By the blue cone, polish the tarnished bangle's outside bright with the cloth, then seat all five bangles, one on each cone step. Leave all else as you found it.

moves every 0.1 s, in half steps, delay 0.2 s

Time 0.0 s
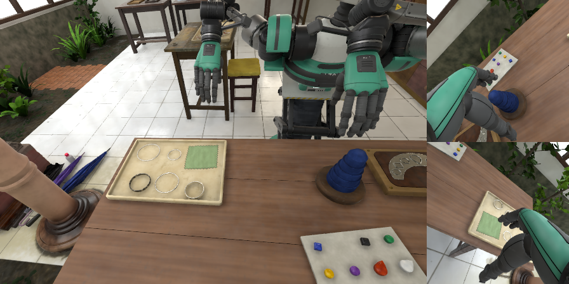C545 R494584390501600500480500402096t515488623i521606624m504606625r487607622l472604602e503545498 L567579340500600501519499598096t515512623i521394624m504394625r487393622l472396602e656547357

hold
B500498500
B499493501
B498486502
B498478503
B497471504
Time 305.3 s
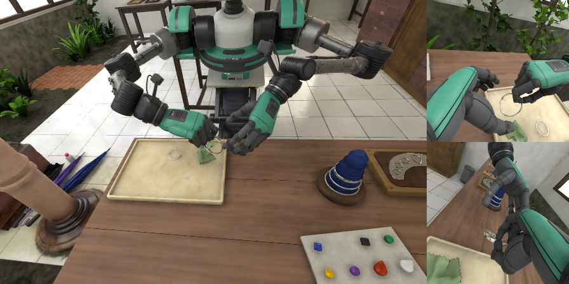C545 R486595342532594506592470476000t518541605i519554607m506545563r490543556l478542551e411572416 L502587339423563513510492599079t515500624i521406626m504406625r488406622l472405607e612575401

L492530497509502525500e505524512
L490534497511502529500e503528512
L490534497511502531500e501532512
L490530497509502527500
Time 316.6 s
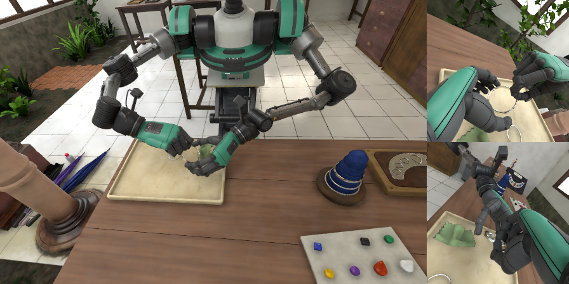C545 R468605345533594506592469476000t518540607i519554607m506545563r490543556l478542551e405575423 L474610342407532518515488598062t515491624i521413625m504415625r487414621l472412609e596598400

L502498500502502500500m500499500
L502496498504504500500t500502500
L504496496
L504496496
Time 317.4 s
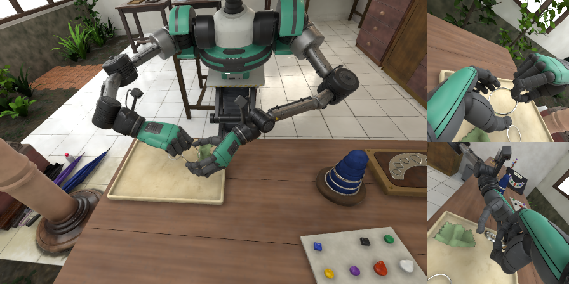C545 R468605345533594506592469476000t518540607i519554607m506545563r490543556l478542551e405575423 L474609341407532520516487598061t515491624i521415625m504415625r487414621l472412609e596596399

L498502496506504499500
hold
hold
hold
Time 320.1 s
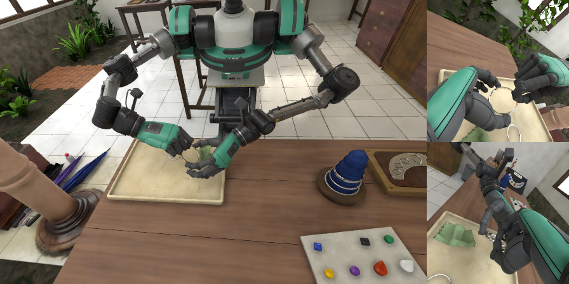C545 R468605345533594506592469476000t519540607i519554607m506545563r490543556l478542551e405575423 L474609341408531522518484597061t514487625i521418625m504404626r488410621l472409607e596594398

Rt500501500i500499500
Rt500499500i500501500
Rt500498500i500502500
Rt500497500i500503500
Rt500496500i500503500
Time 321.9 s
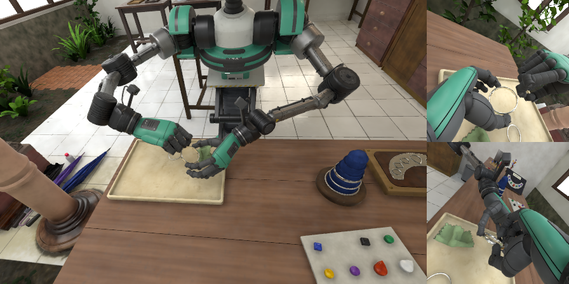C545 R465600345533594506592469476006t518532607i518562607m506543574r490540566l479539559e404574424 L474609341408531522518484597061t515487625i521417625m504404626r488410621l472409607e596594398

hold
hold
L512494499498500496500
L526486497497500492500
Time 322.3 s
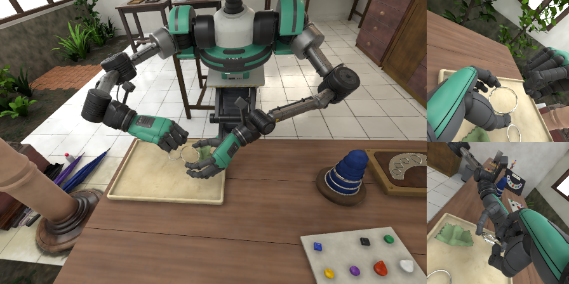C545 R464600345533594506592469476006t518532607i518562607m506543574r490540566l479539559e404574424 L474609341408531522518484597061t515487625i521417625m504404626r488410621l472409607e596594398

L546472493497498486500
R498502502 L563464490494498482500
R493508511501506506500 L575458486492500479500e551450507
R484518522501514512500 L579456488492500477500e549446509
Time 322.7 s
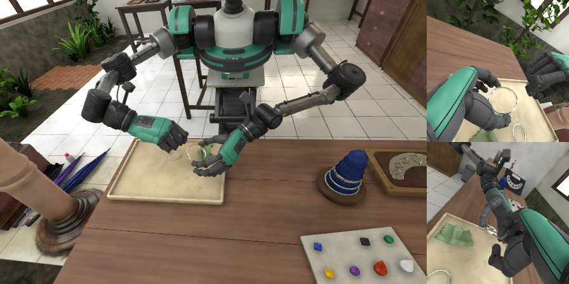C545 R464600345533594506592469476006t518532607i518562607m506543574r490540566l479539559e404574424 L483605339411540520516486598061t515487625i521417625m504404626r488410621l472409607e602589399

R472532539500524520500 L579454488494498477500e546450513
R461548554499532528500 L579454488494498477500e542456516
R454558563499536532500 L579456488492500477500e538460516
R454562561499534532500 L579458488492500477500e534464519
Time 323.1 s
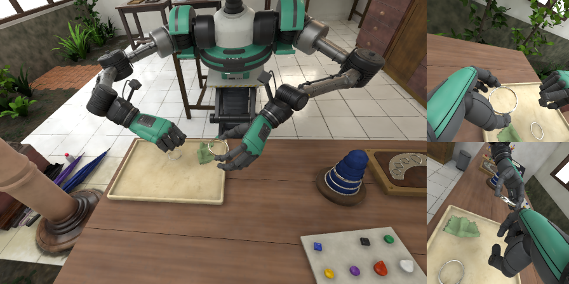C545 R458607352520598502590482461006t518532607i518562607m506543574r490540566l479539559e396572435 L500596336418555517512488599061t515487625i521417625m504404626r488410621l472409607e612579401

R463560550500528524500 L583462486494500481500e532466521
R474554539500518518500 L585470485496500484500
R483542526501510510500 L587486483497500490500
R489524513500506504500 L589492483
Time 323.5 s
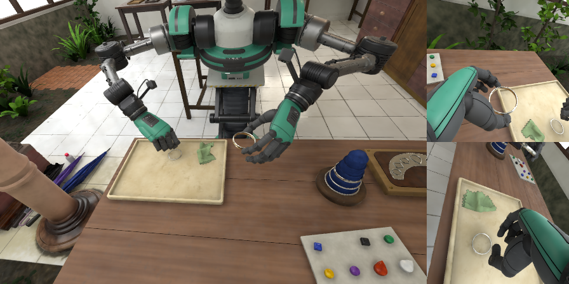C545 R449621363501600500582499443006t518532607i518562607m506543574r490540566l479539559e389570448 L520589333427567514510491599061t515487625i521417625m504404626r488410621l472409607e619572406

R494512505500502502500 L591498483500500498500
L591498485
R502500500 L591500485
L591500485
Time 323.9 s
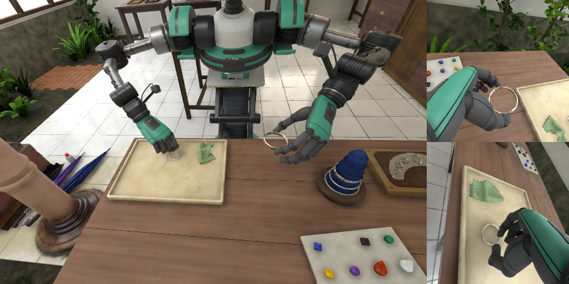C545 R448623364500600500581500442006t518532607i518562607m506543574r490540566l479539559e389571450 L536588330428568513510492599061t515487625i521417625m504404626r488410621l472409607e626571414

L591500483
L591498483
L591500485
L591498485e512490517
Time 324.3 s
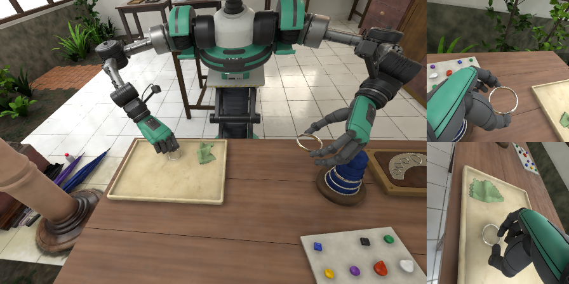C545 R448623364500600500581500442006t518532607i518562607m506543574r490540566l479539559e389571450 L556588327428568513510492599061t515487625i521417625m504404626r488410621l472409607e630571420

L587500485
L579498486
L561500490
L539498492
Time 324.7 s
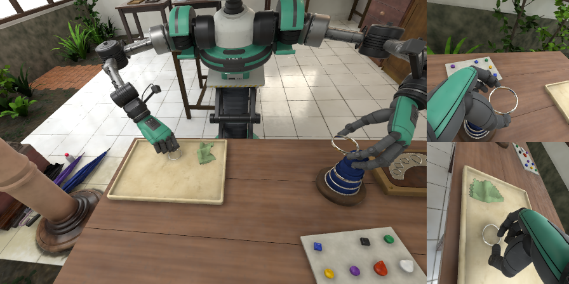C545 R449623364500600500581500442006t518532607i518562607m506543574r490540566l479539559e389571450 L574588324428568513510492599061t515487625i521417625m504404626r488410621l472409607e632570422

L518500496
L506500499
hold
hold
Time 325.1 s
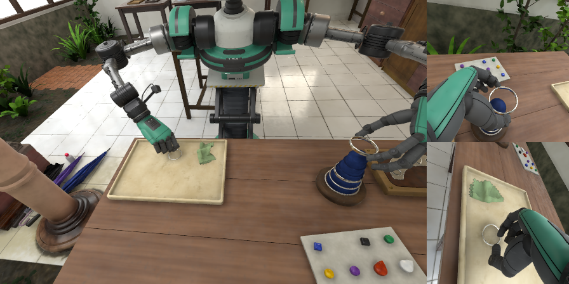C545 R448623364500600500581500442006t518532607i518562607m506543574r490540566l479539559e389571450 L579588323428568513510492599061t515487625i521417625m504404626r488410621l472409607e632570422

R500502500 L500514500498500502500
R500506502 L502530500496498504500
R500510502 L504546500495498507500
R500512502 L504548500495500507500
R500514502 L504542500497500506500
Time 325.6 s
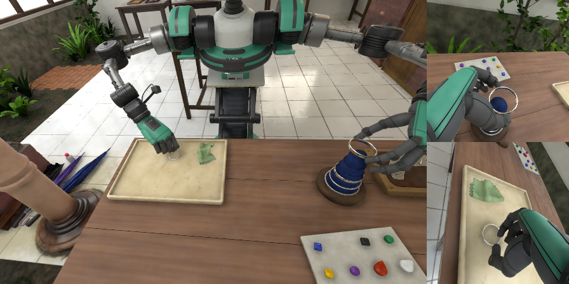C545 R448624364500600500581500442006t518532607i518562607m506543574r490540566l479539559e389571450 L579594323426567511509495599061t515487625i521417625m504404626r488410621l472409607e633571424

R500514502 L504528500
R500514502 L504520500
R500512502e500498500 L502518500
R500510500e500496498 L500516500
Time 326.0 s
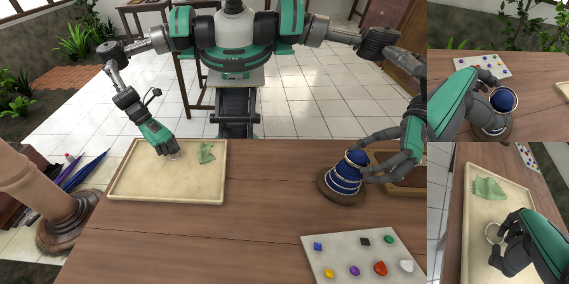C545 R449627364500600500581500442006t518532607i518562607m506543574r490540566l479539559e389572451 L580600322425565510510496599061t515487625i521417625m504404626r488410621l472409607e633573425

R500510500 L500512500
R500510500 L496506500
R500508500 L492500501498500498500
L492498503497500490500m500495500r499496500l499496499
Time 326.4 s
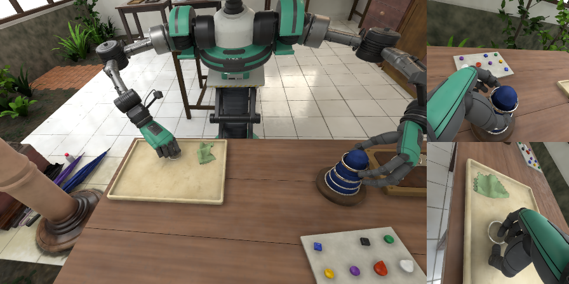C545 R449629365500600500581500442006t518532607i518562607m506543574r490540566l479539559e389571450 L580603322425565510509496599059t515486625i521418625m504404626r488410621l472409607e633574425

R498504502i499500501 L494500503496500482500t501498500
L496500500496500480500m500495500r500496500l500496499
Lm500495499r500496500l500496499
Lm500495499r500496499l499496499
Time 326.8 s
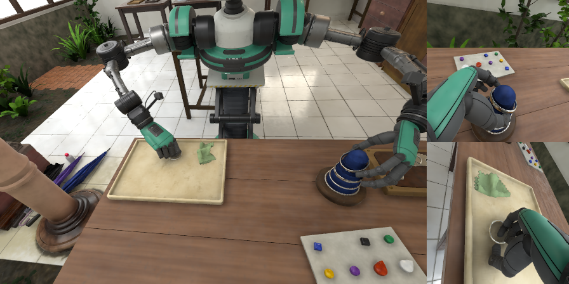C545 R449630365500600499581499442006t517532606i518562607m506543574r490540566l479539559e389572450 L579604323430571508509498600061t515485625i521419625m504400626r487407621l471406606e633573425

R500500500i500501501 Lm500495499r500496499l499496499
Lm500495499r500496499l499497498
Lm500495499r500496499l499497498
Ri499501501 Lt500498500m500495499r500496499l499497498
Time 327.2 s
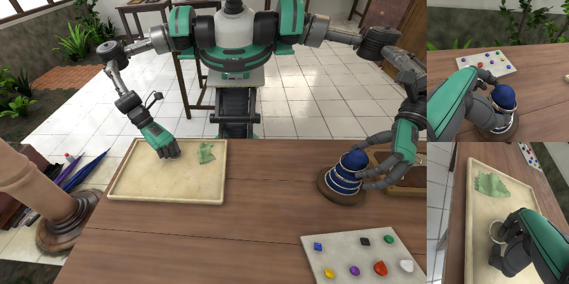C545 R449630365500600500581500442006t518532607i518562608m506543574r490540566l479539559e389572450 L579604322433573508509498600064t515485625i521419625m504393625r487401620l470400604e633573425

Lm500495499r499496499l499497498
Lt499504500i500496500m500495499r499496499l499497498
Lt498508500m500495499r500496499l499497498
Lt498510500i499496500m500495499r500496499l499497498
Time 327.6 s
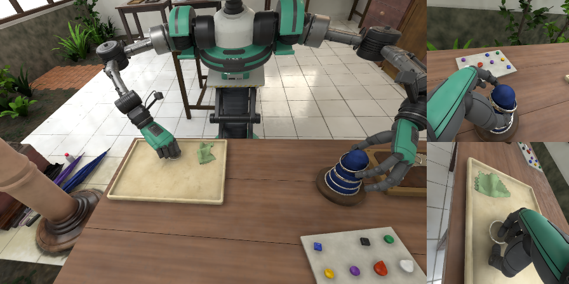C545 R449630365500600500581500442006t518532607i518562608m506543574r490540566l479539559e389572450 L579604322432573508509498600067t515485625i521419625m504387624r486397619l469397602e633573425

Lt499507500i500496500m500495499r500496499l499497498
Lt500505500i500496500m500495499r500496499l499497498
Li500496500m500496499r500496499l499497498
Li500497500m500496498r500496499l499497498
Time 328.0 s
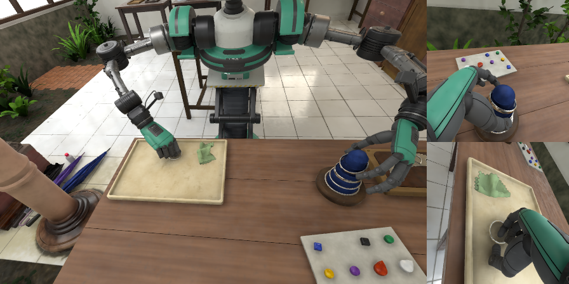C545 R449630365500600500581500442006t518531607i518562608m506543574r490540566l479539559e389572450 L579604322432573508509498600083t513495625i521413625m504381623r486392618l468393599e633573425

Lt500501499i500498500m500496498r499496498l500497498
Li500498500m500496498r499496498l500497498
Lt500501500m500497499r500496498l500497498
Lt500501500m500497499r500496498l499498498
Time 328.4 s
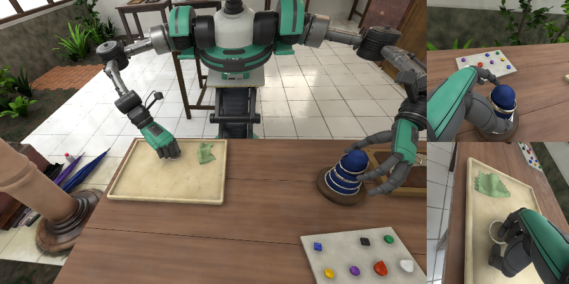C545 R449630365500600500581500442006t518531607i518562608m506543574r490540566l479539559e389572450 L579604322432573508509498600090t514497624i521409625m504376621r486387616l467389597e633573425

Lr500496498l499498499
Lt500501500m500498499r500496498
Lt501498500i500501500m500509503r501504503l501503503
L500500500502496496500t501495500i500504500m500528506r502524508l506518512
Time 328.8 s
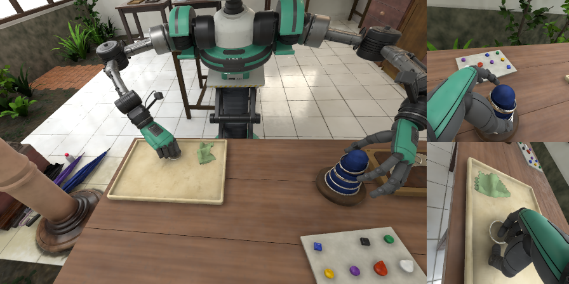C545 R449630365500600500581500442006t518531607i518562608m506543574r490540566l479539559e389572450 L579604322432573508509498600093t514498624i521408625m504372620r485382614l466386595e633573425

L498498500501490494500m500532505r502528507
L498498502503482488500i500503500r501521504
L496498504504476483500m500511500r500507501l501507503
L496496502506472479500m500505500r500505500
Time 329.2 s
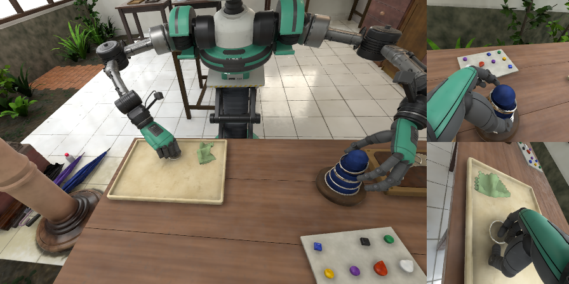C545 R449630365500600500581500442006t518532607i518562608m506543574r490540566l479539559e389572450 L579604322434575505504497600072t515494624i521412625m504402625r487405621l472402606e634572426

L496496502506470479500m500505500r500503500l500503501
L496498502506470479500i500501500m500501500l500504502
Ri499502502 L496498502504470479500t500495500i500503500m500501500
L496498500504474481500t500501500i501500500m500503500
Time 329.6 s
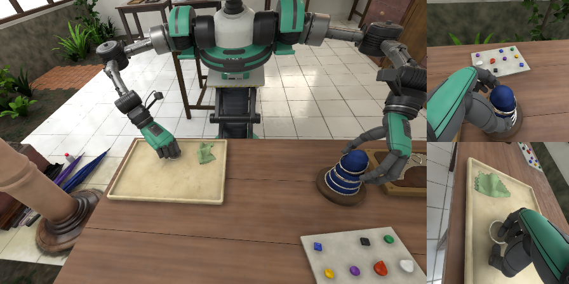C545 R449630365500600500581500442006t518531607i518562608m506543574r490540566l479539559e389572450 L579604323446584497483493598067t515493624i521413625m504410625r487412621l472407608e634569427

L496496498503480486500t500501500i500499500
Ri499502501
L500500500500496498500
hold
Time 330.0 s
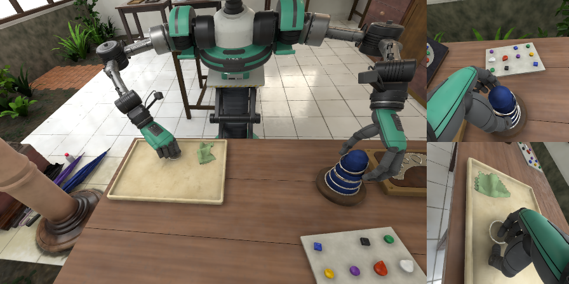C545 R449630365500600499581500442006t518531607i518562608m506543574r490540566l479539559e389572450 L579604323457590491466494594065t515493624i521413625m504412625r487412622l472410609e633569424

hold
Lt500499500i500501500m500501500r500501500l501501500
Lt500495500i500505500m500505500r500505500l501505500
Ll500505500
Lt500497500i500501500m500501500r500504500
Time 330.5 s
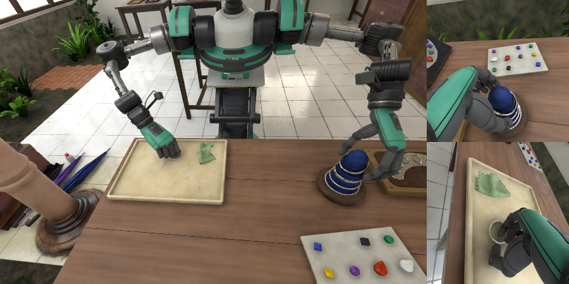C545 R449630365500600500581500442006t518531607i518562608m506543574r490540566l479539559e389572450 L579604323457590490466494594062t515492624i521415625m504414625r488414622l473413609e633569425

Lt501493500i500501500m500499500r500504500l500502500
Lt501491500i500502500m501500500l500502500
Li500503500m500501500
Lt501490499i500504500m500503500r500503500l500503500
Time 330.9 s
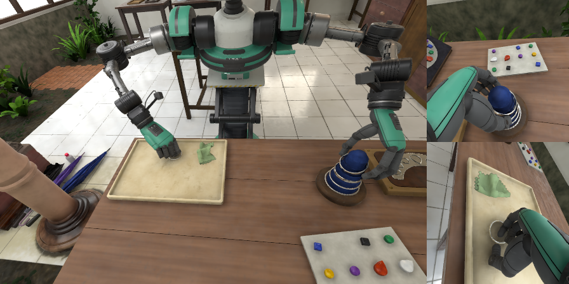C545 R449630365500600499581500442006t518531607i518562608m506543574r490540566l479539559e389572450 L579604323457590490466494594057t515489625i521418625m504416625r488419622l473417609e633569425

Lm500503500l500503500
Lt500493500
Lt500495500i500502500
Lt500496500i500501500m500499500
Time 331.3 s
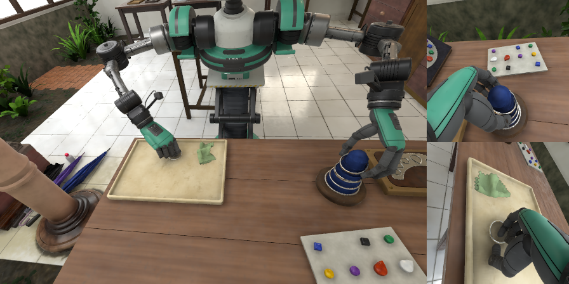C545 R449630365500600499581500442006t518531607i518562608m506543574r490540566l479539559e389572450 L579604323457590490466494594054t515488624i521419625m504419625r488422622l472420609e633569425

Lt500497500
Lt500497500i501500500
Lt500499500i501500500
Lt500499500i499500500m500501500
Lt500501500i499499500m500499500r500499500l500499500
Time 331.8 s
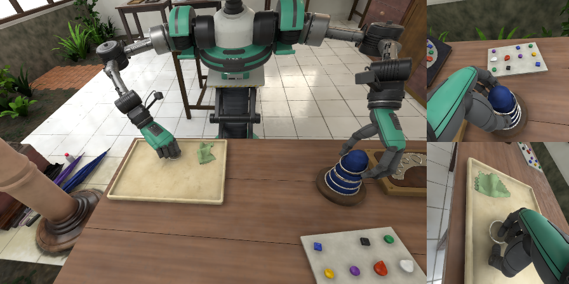C545 R449630365500600499581500442006t518531607i518562608m506543574r490540566l479539559e389572450 L579604323457590490466494594057t515490625i521418625m504419625r488422622l472420609e633569425

Lt500501500i499498500m500498500r500498500l500498500
Lt500502500i500497500m500497500r500497500l500497500
Ri500501501 Lr500497500l500497500
hold
L498500500502500500500m500499500r500496500l500496500
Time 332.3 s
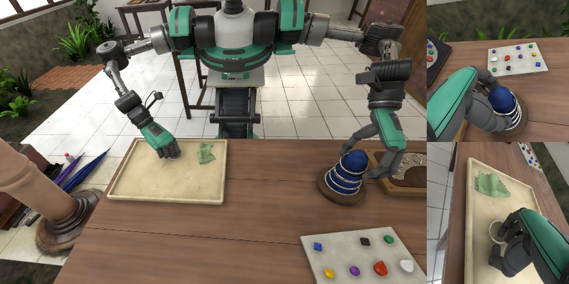C545 R449630365500600500581500442006t518531607i518562608m506543574r490540566l479539559e389572450 L579604323457590490466494594061t515492625i520416625m504416625r488419622l472418609e633569425

L500498500508498501500r500495500l500495500
L500498502516496502500
L502498502514496503500
Ri499501500 L500500500508498501500
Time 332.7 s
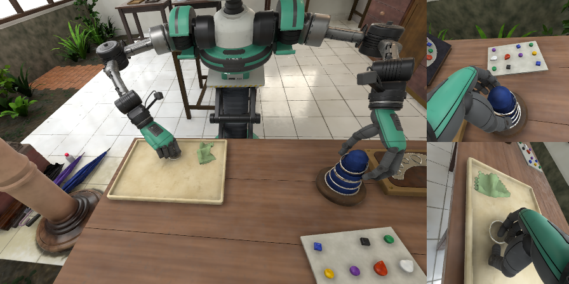C545 R449630365500600499581500442006t518531607i518562608m506543574r490540566l479539559e389572450 L579604323456590496464486592062t515492625i521415625m504415625r487414622l472412609e632569423

L500500500t500499500
hold
hold
hold
